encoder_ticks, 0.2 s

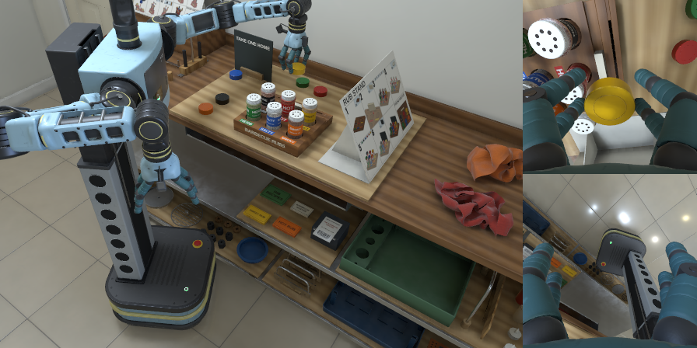R joints 63 129 -46 134 -63 93 -6, 242 -421 253, 0 0 -100, -95 -31 0, 112, tips 19 -66 131, 19 66 131, -19 66 131, -19 -66 131. L joints 83 55 -66 84 -96 108 78, 521 339 215, -1 1 -100, 64 77 0, 50, tips 19 33 131, 19 -33 131, -19 -34 131, -19 35 131. Torso joints 725. Base. Camera 508 -1095 966, -5 74 -67, 100 9 2
2765,3519,1524,3576,1337,3110,1982,112,19,-66,131,19,66,131,-19,66,131,-19,-66,131,2997,2670,1298,3000,952,3282,2931,50,19,33,131,19,-33,131,-19,-34,131,-19,35,131,725,0,0,2048

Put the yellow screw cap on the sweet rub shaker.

2766,3519,1525,3575,1338,3112,1981,112,19,-66,131,19,66,131,-19,66,131,-19,-66,131,3010,2547,1267,2945,940,3259,3148,50,19,33,131,19,-33,131,-19,-23,130,-19,23,130,724,0,0,2048
